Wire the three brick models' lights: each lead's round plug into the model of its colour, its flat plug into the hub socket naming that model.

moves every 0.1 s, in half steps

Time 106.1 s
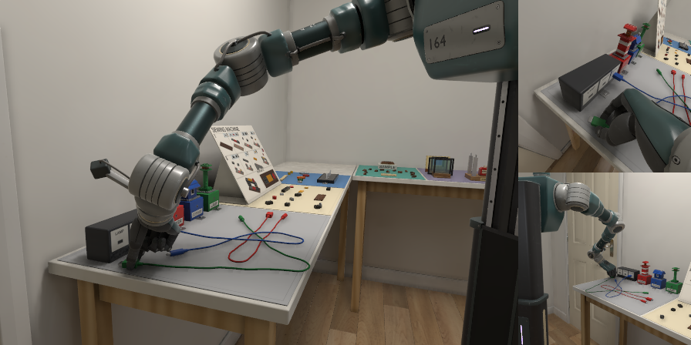C509 R445566401461592502505501600005t515531625i516559625m507543571r490541563l479539557e495470427

Rt501519494m500500497
Ri502484494m500500497r500500497
Rm500500497r500500497l500500498
hold
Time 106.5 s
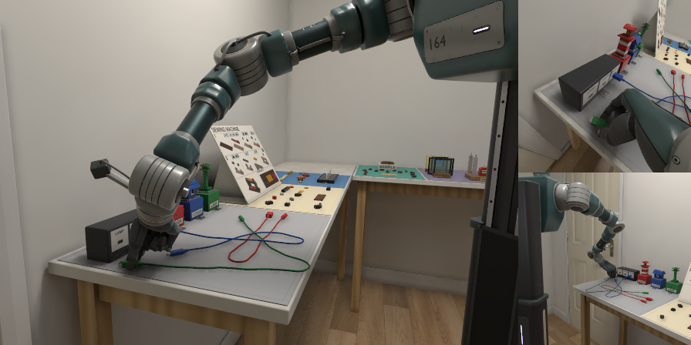C509 R445566401461592502506500600005t515531625i516559625m507544568r490541560l479540554e495470427

R504496502m500500497r500501497l500500498
R504490502
R504476500502504501500t501516495i502486496m500500497l500501498
R507464499500508500500t501511497i501491498m500501498r499501499
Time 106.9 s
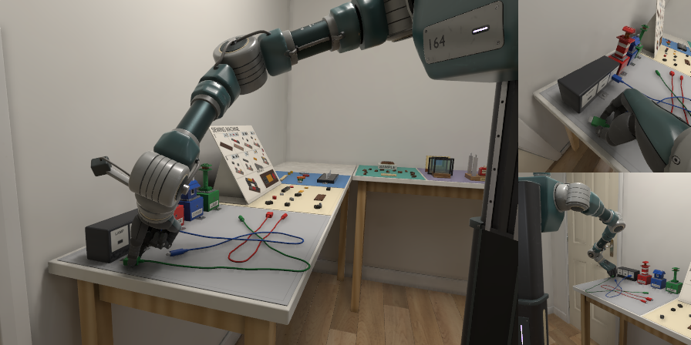C509 R445564401461592503507500600005t515532625i516559625m507544565r490541557l479540552e495469428

R516454504500518500500t501509498i501493498l500501499
R523456507500528500500i501492497r499501499l500501500
R520470510500532500500i502491497
R512488512500530500500t502511496i502489496
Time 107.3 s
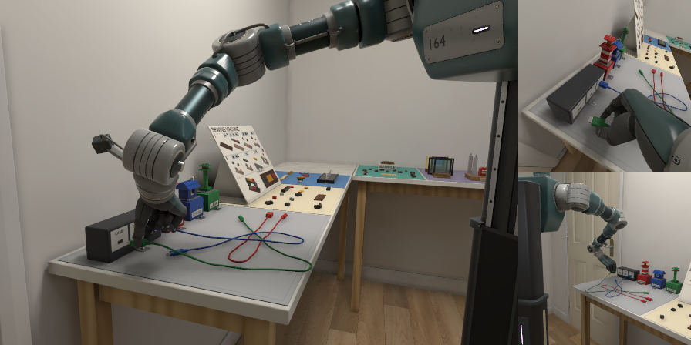C509 R449556403462592509524500597006t515532625i516560626m507545563r490542556l478542551e494465431

R498504513502522501500t501509497i501492497
R486514511502512501500
R483512507t501509498i501492498
R488508505
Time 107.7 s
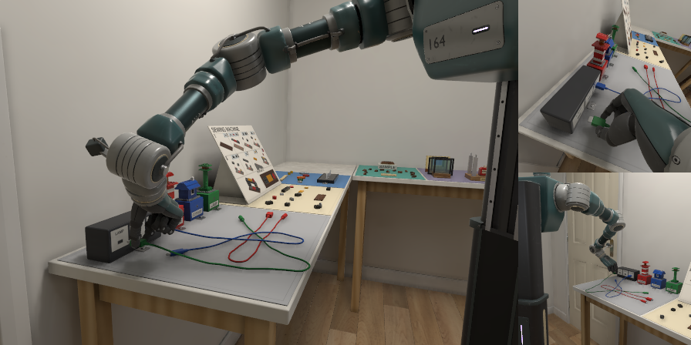C509 R446558406463592514535500594006t515532624i516560625m507545563r490542556l478542551e495468428

R495502502
R500500500
hold
hold
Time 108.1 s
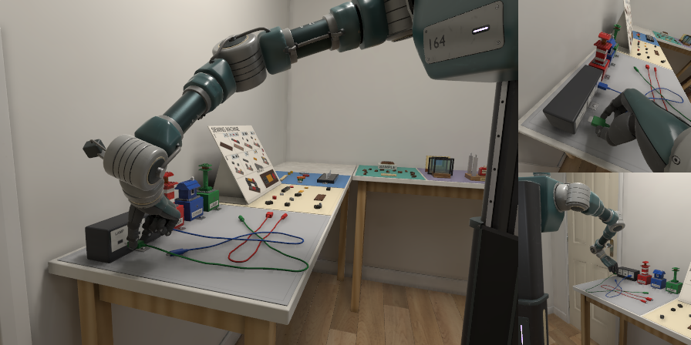C509 R445558406463592514534500594006t515532625i515561626m507545563r490542556l478542551e495468428

R496498500499502497500
R490498502499504497500
R489498504499504497500
R494500504499502497500
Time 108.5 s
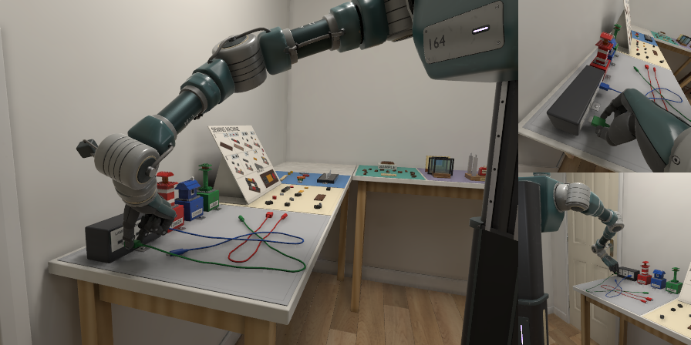C509 R443558407466593514537499593006t515532625i515561626m507545563r490542556l478542551e495469426

R495498502501502498500
R495498502
R495498502
R495498502500502500500
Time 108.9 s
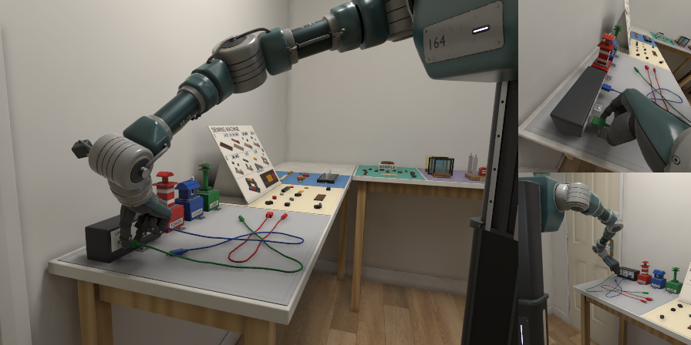C509 R441559408466593515538499593006t515532624i515561626m507545563r490542556l478542551e495469425

R496498500500504500500
R497498501500506500500
Rt503509497i502489496
Rt503511497i502487496
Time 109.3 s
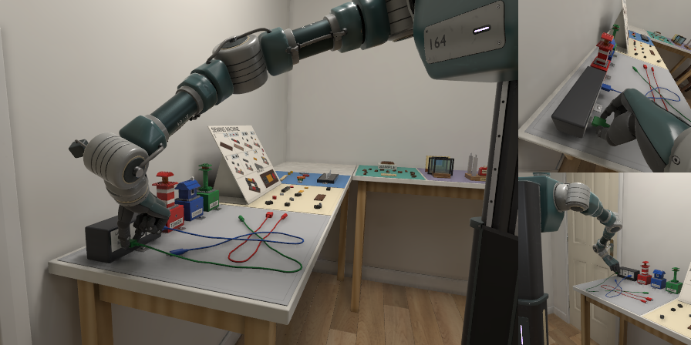C509 R441558408467593516540499592006t514532624i516560625m507545563r490542556l478542551e495470424

Rt503513496i502485495r500501500
Rt503515496i503485495
Rt504520493i504480492
R497498501499502502500t505531487i506469485
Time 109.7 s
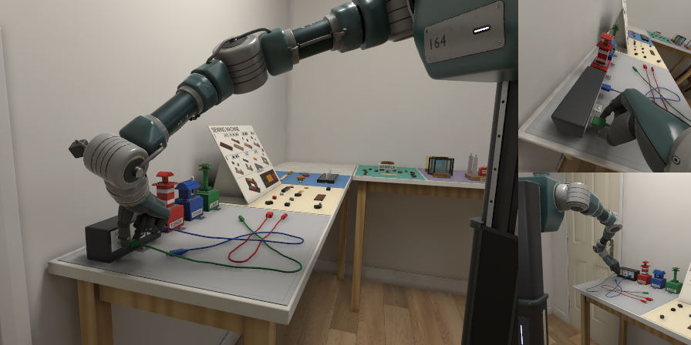C509 R441558408467593516540499592005t515533624i517560626m507545563r490543556l478542551e495470424

R496498500499504502500t506535483i507465480
R493500501500506500500t506535483i506464480
R493500501502506501500
R493498501502506501500
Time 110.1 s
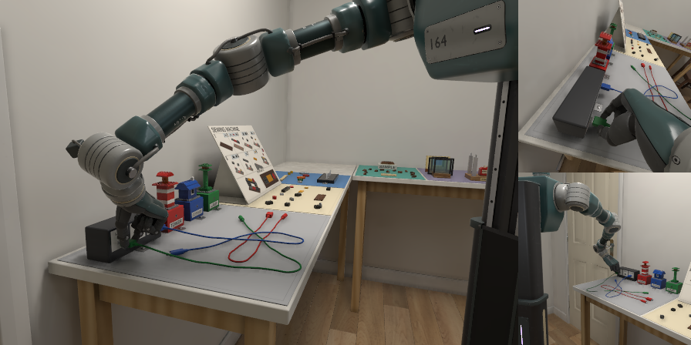C509 R440559407468593517544499590004t513534624i516560625m507545563r490543556l478542551e495471422

R492498503i508465481
R492498503499502502500
hold
hold
hold
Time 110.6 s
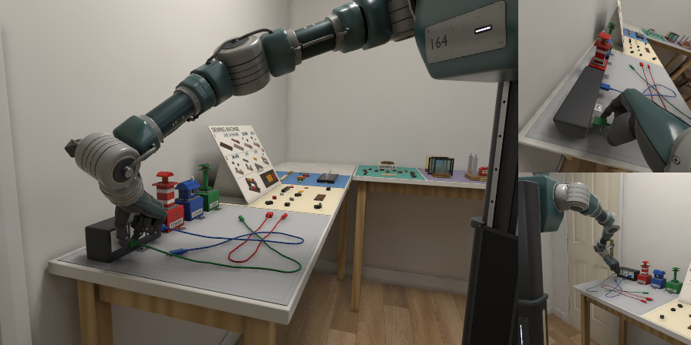C509 R440558408468593517546499589003t513534624i515560625m507545563r490543556l478542551e496471421

R494500504t510534484
R493500505
R492500507
R492500507
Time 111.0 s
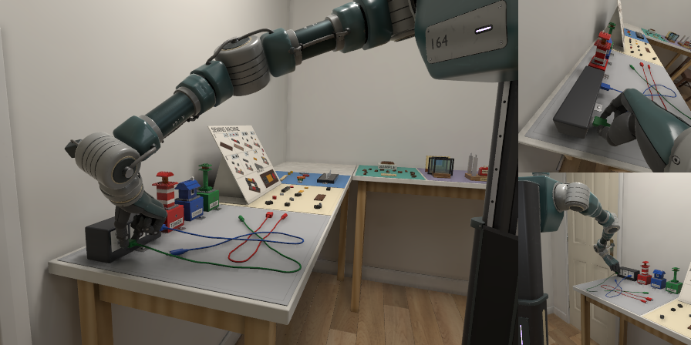C509 R440559408469593517545499589003t513534624i515560625m507545563r490543556l478542551e496471421

hold
R493500505
hold
hold
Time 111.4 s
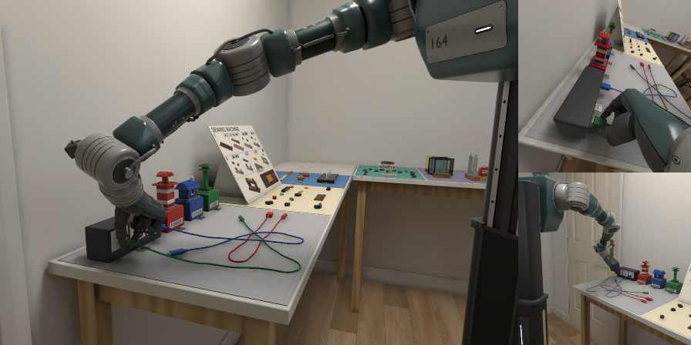C509 R440559408468593517545499589003t513534624i516560625m507545563r490543556l478542551e496471421

R492500507501498503500
R492500507501496503500
R489498508502496501500
R489498508502496501500
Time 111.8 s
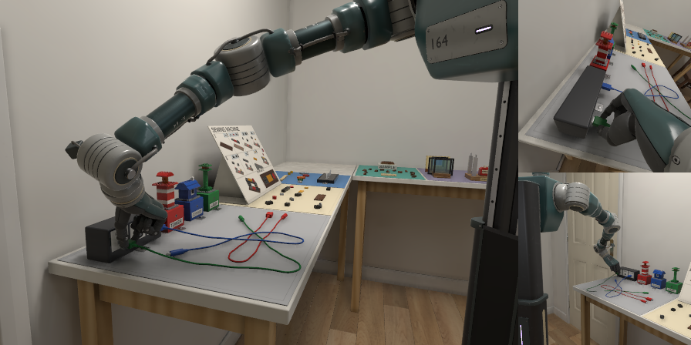C509 R440559408468593517543499590003t513534624i515560625m507545563r490543556l478542551e496471421

R489498508501496503500
hold
hold
Rt512534484
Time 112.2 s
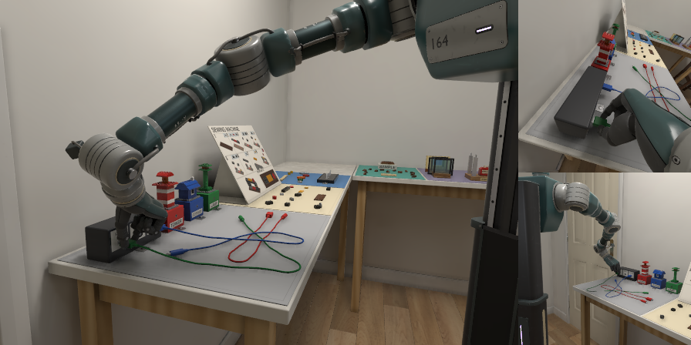C509 R440559408468593516542499591003t512534624i515560625m507545563r490543556l478542551e495471422

Rt512535483i508463479
R488498505504500500500
R486498506507502499500t512536482
R486498506506502501500
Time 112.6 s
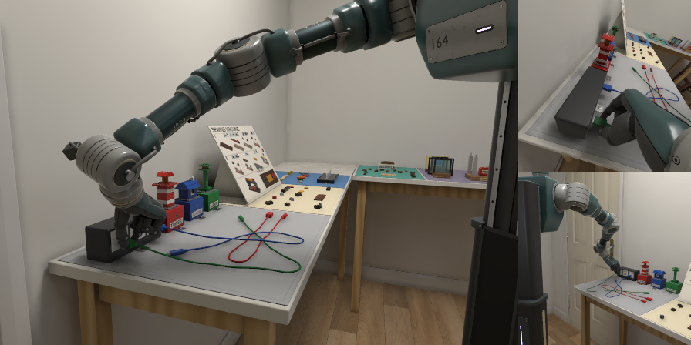C509 R440559408469593518542496591003t513534624i516560625m507545563r490543556l478542551e496472419

R485498508t507537481
R486498511497502505500
R486498511493502505500
hold
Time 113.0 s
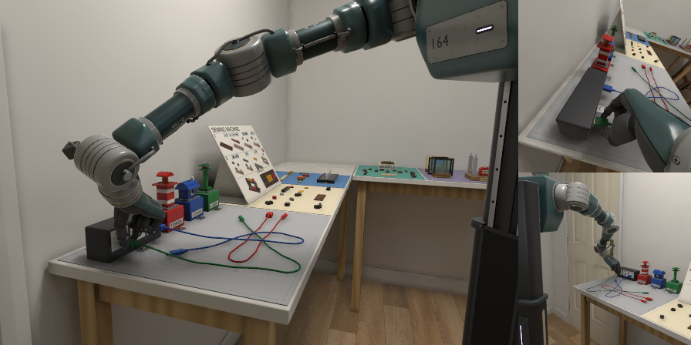C509 R439559409469593518543497590002t509536623i515561626m507545563r490543556l478542551e496472420

hold
Rt516534483i508462478
hold
hold
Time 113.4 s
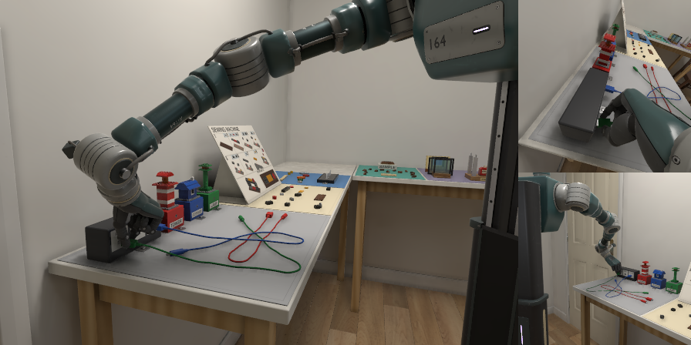C509 R438559410468593517544498590000t505537622i516561626m507545563r490543556l478542551e496471421

hold
Rt518533483i508462479
hold
hold
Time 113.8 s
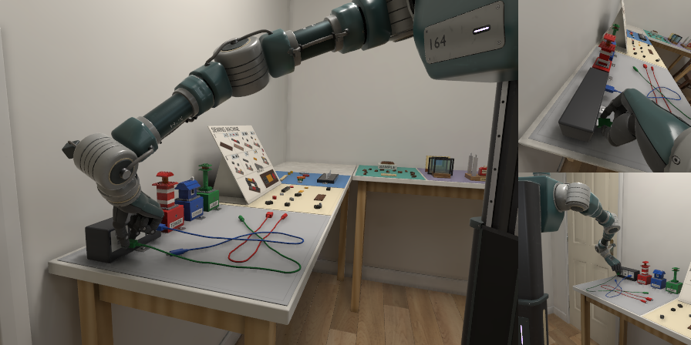C509 R438559409468593517544498590001t506537622i516561626m507545563r490543556l478542551e496471421

hold
Rt517534483i508462479
hold
hold
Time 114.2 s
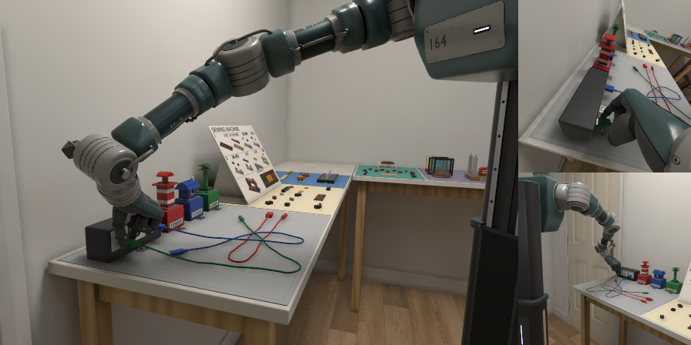C509 R438559409468593517543498590002t509536623i516561626m507545563r490543556l478542551e496471421

hold
Rt515532484i507465481r500500499
R500498500501498503500t515528487i506469485
R501496498501496503500t515525490i505472488
R501496498499494502500t514523491i504474489
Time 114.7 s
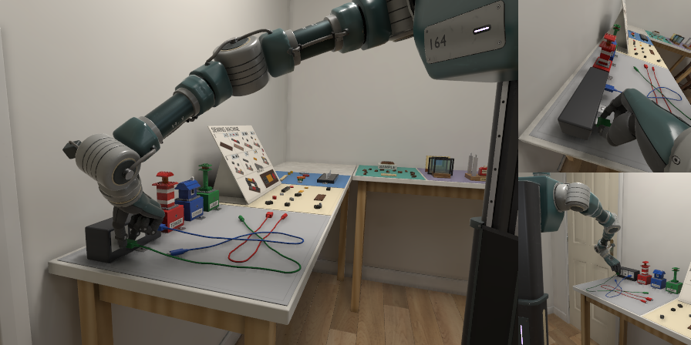C509 R438559408467593516541499591003t512535624i516561626m507545563r490543556l478542551e495471421

R503496499t513522492i504476490
Rt510521492i503477491
R499496502502498501500t508520493
Rt508520493i502479492
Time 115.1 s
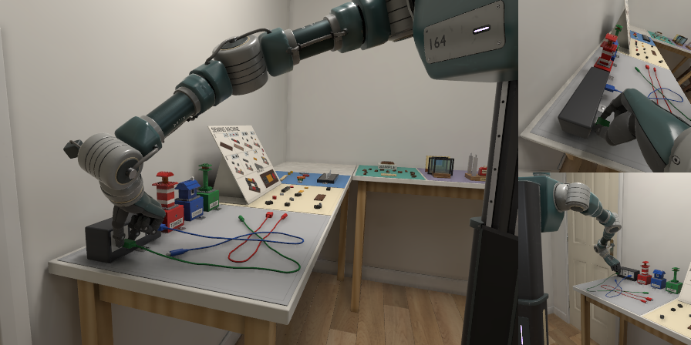C509 R438559408467593516539499592004t518533624i515560626m507545563r490543556l478542551e495470423

Rt504520493i503481493
Rt502520493
hold
Rt502524491i504478491
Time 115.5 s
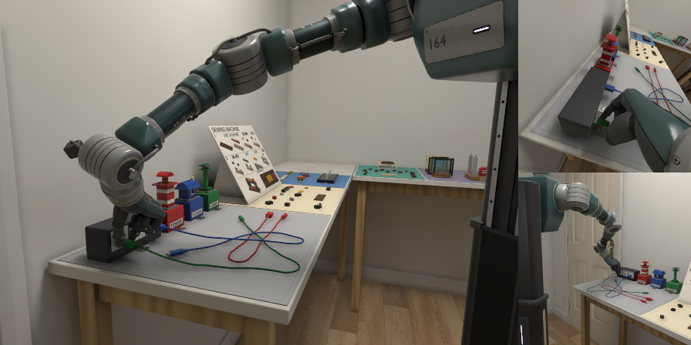C509 R438559408467593516539499592005t518533624i515560626m507545563r490543556l478542551e495470423

R498498504499502502500t503533485i506469485
R496498504499504502500t504534484i507468484
R496498504t504534484i507467483
R493498505502504501500
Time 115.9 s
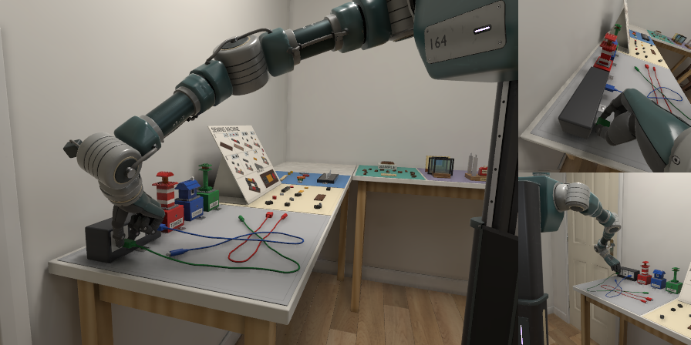C509 R438559408467593516541499591004t516534624i516560626m507545563r490543556l478542551e495471422

R490498506
R490498506
hold
hold
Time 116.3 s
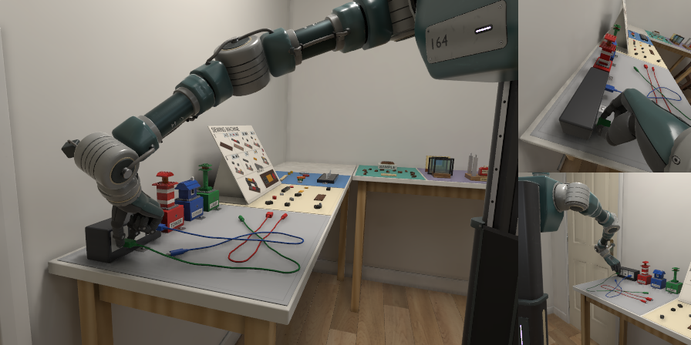C509 R438559409468593516542499591004t514534624i515560626m507545563r490543556l478542551e496471421

hold
R491498505501502503500
R488498505501504503500t506533484i507466482
R488498507
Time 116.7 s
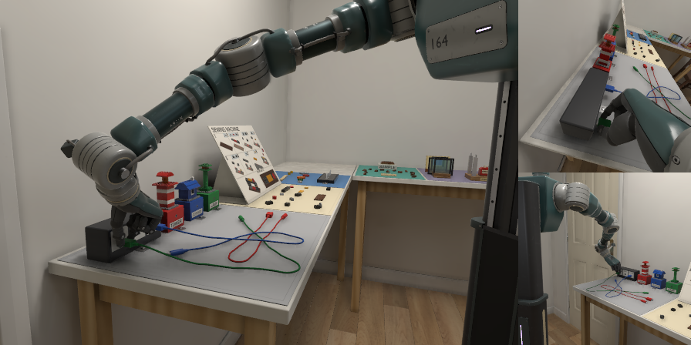C509 R437559409468593517544499590003t512535624i515561626m507545563r490543556l478542551e496471420

R487498505499502502500
R487500505
R488500505501502503500
R489500504
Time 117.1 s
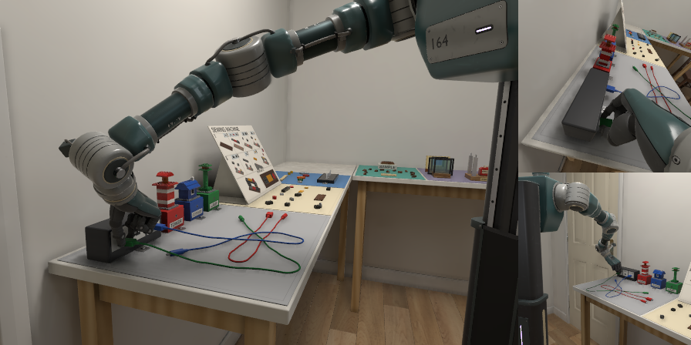C509 R437558409468593517545499589002t508536623i515561626m507545563r490543556l478542551e496472419

Rt512530486
hold
Rt514530486
hold
R490500502499504502500
R488500501499510502500
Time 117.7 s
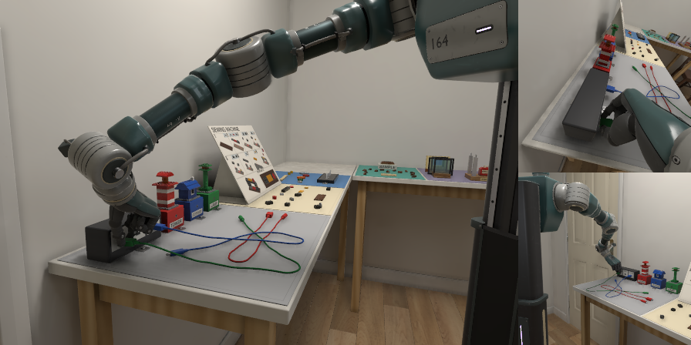C509 R436558409469593518546499589002t508537623i515561626m507545563r490543556l478542551e496472418

R489500499501514503500
R489500499501514503500
R489500499501512503500t515530486
R488500501501510503500
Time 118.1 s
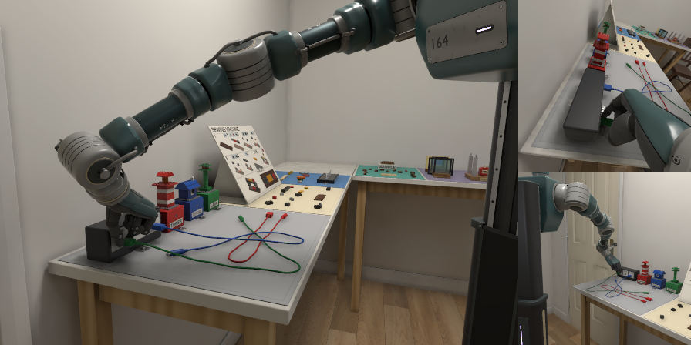C509 R436558409471593521555498583001t508537622i515562626m507545563r490543556l478542551e498475412

hold
R490500502t510530486
hold
hold
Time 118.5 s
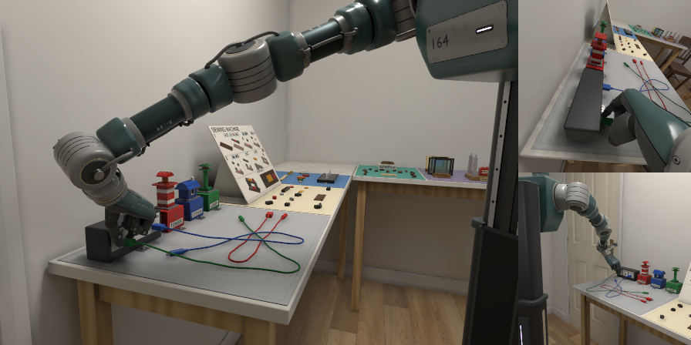C509 R436558409471593522557498582001t507538622i515562626m507545563r490543556l478542551e498476410

hold
hold
hold
R493500501499500502500t514528487
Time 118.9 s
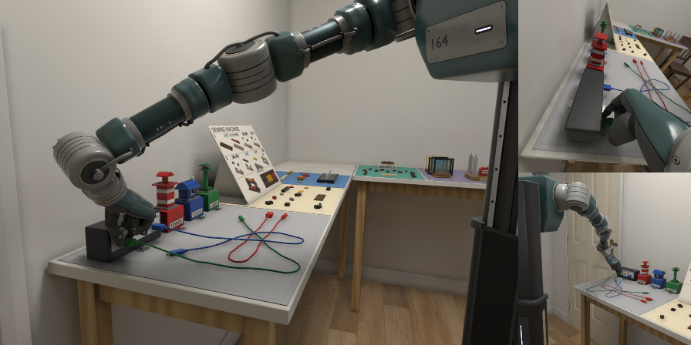C509 R436558409471593522557498582000t505539622i515562626m507545563r490543556l478542551e498476409

R490500502
R488500501499502502500
R488500501
Rt513528487
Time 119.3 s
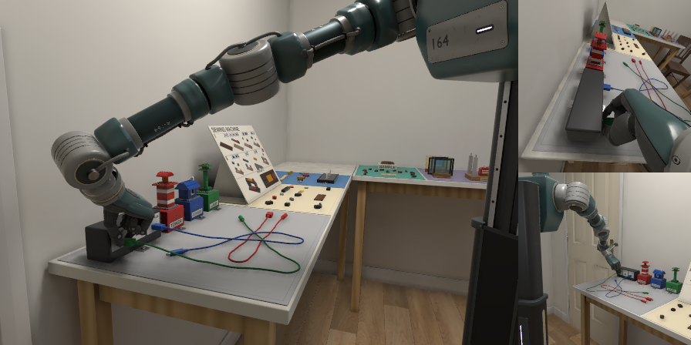C509 R435558409472593522559498581000t505539621i515563626m507545563r490543556l478542551e499477407

R490500502
hold
hold
hold
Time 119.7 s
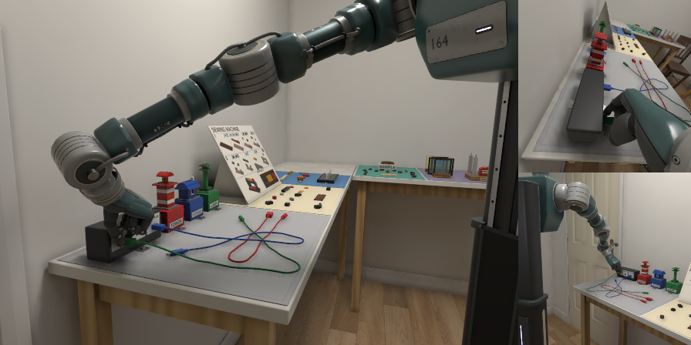C509 R435558409472593522559498581000t504540621i516563626m507545563r490543556l478542551e499477406

hold
R493500501500496504500t512520492i505471488
R497500501500490504500t504507498i501490497
R499500502499484502500t500499500i500501500
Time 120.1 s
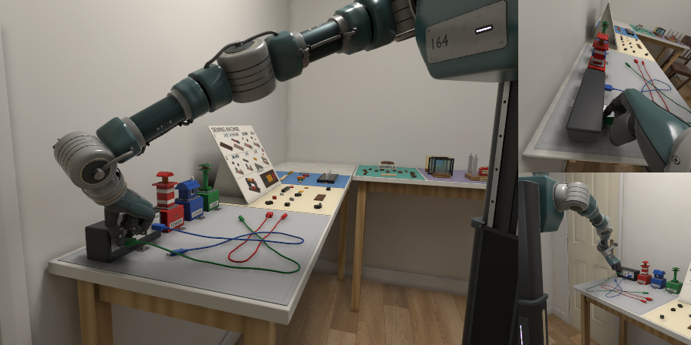C509 R435558409470593522556499583000t503540621i515564626m507545563r490543556l478542551e498475410

R505500503500482500500t500499500
R513500502500480500500t501498500i501501499
R516498499499478502500t501498500
R520498496499480502500t503494501i500503500m500500502r500499501l500499501
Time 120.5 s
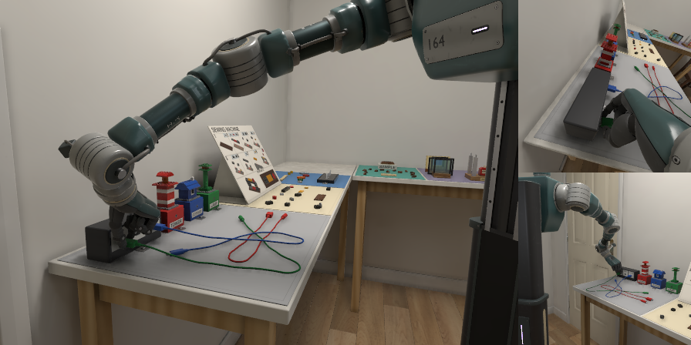C509 R436559409467593516542499591004t503537621i516566626m507545563r490543556l478542551e495471420

R518496495500484500500t507492503i499502500m500499506r500499502l500500503
R513498497t509493503i499500500m500498507r500498506l501498505
Rt508496502i500498499m499499507r500499504l500499503
Rt505498501m499499504r500497504l501498505
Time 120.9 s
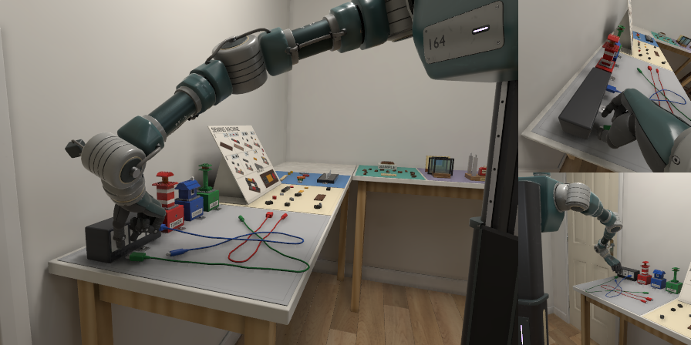C509 R438559409466593514537499593011t512529624i515567626m507543570r490541561l478540555e495470424

Ri500498500r500498503l501499504
Rm500500502r500499503l501499503
Rt501500500l500500502
Rr500500502l500500501
R504496500m500501501r500500502
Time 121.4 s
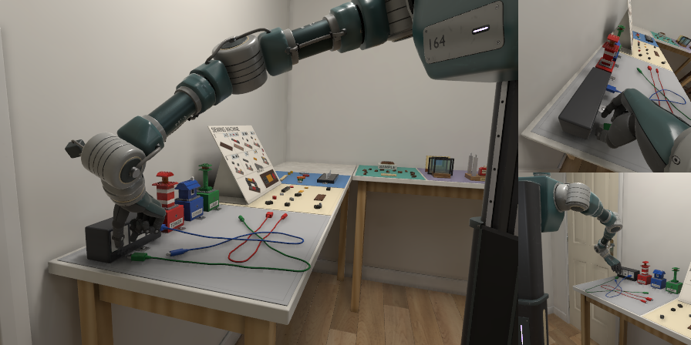C509 R438559409467593514537499593011t515528624i515566626m506543573r490539565l478539560e495470424

Rm500501501r500501501
Rr500501501
hold
hold
R510498498502494501500t501497500i500503500
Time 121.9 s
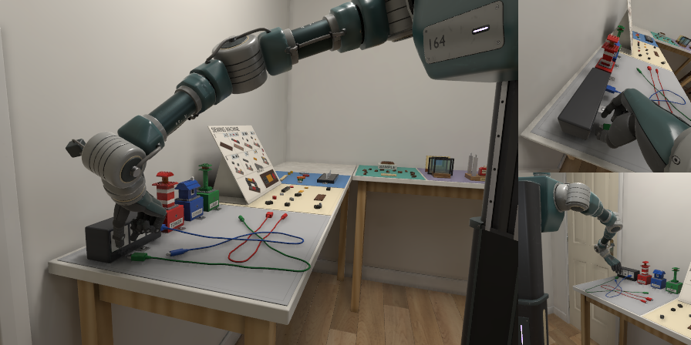C509 R438558409467593514537499593011t515529624i515565626m506543574r490540566l478539560e495469424

R520498496501490503500
R533498496502482505500t500497500
R547498494502476505500
R555498494502474505500
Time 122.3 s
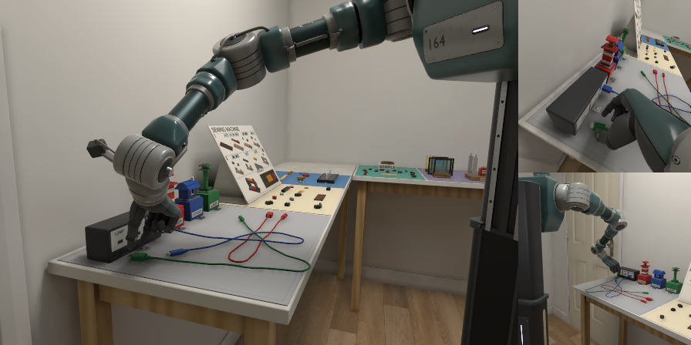C509 R446558408462592510523499597016t515525624i515568626m506544574r490540566l478539560e495467431

R553500493499474506500
R539500493500480504500
R527498495501488503500
R513498497500494500500
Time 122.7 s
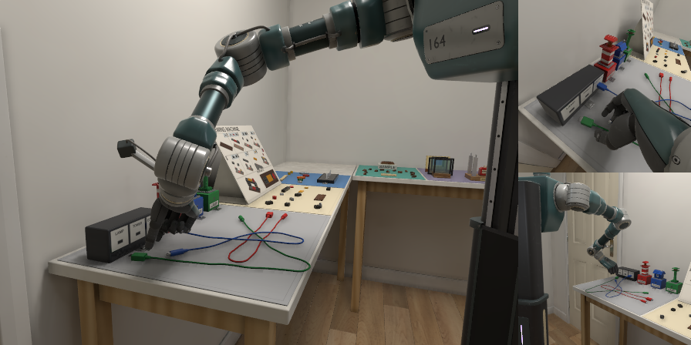C509 R453558407458590505510500599016t515525624i515568626m506544574r490540566l478539560e495465437

hold
R503500499500500500500
hold
R503500499
R498504499
